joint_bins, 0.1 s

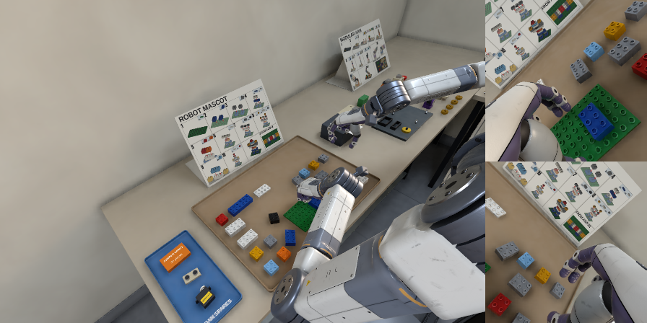R joints 35 63 -63 126 26 -62 58, 451 -223 182, 0 0 -100, 98 17 0, 48, tips 15 15 124, 24 78 125, 6 78 125, -10 40 66, -22 39 60. L joints 22 17 -71 103 -7 -76 65, 412 -24 59, 0 0 -100, -99 17 0, 65, tips 15 -7 124, 24 -86 125, 6 -87 125, -10 -41 64, -22 -39 57. Torso joints 805. Base. Camera 114 481 784, 58 -45 -68, -66 -74 -8

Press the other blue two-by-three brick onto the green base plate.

128 128 128 128 128 128 128 128 128 128 128 128 128 128 128 128 128 128 128 128 128 128 128 130 143 126 136 138 142 115 171 128 128 128 128 128 128 128 128 128 128 128 128 128 127 129 128 128 128 128
